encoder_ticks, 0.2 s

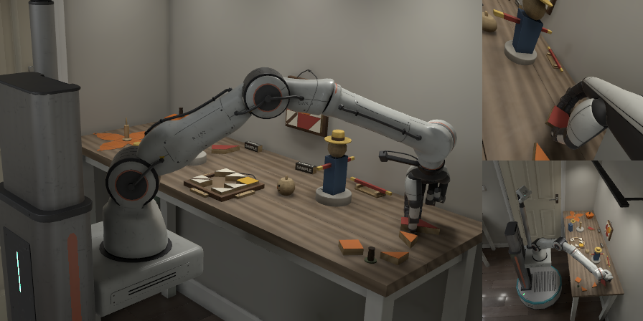R joints 41 49 61 19 75 -110, 684 -371 824, 0 0 -100, 86 52 0, 45, tips 21 33 177, 33 99 178, 9 99 178, -14 58 84, -31 58 76. Torso joints 403. Base. Camera -748 -1155 1499, 67 67 -32, 71 -70 3
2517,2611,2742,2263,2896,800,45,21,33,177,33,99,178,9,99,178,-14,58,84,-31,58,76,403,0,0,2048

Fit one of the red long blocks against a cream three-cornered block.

2517,2611,2742,2262,2896,800,30,22,44,175,33,93,177,9,94,177,-14,59,81,-30,59,73,403,0,0,2048
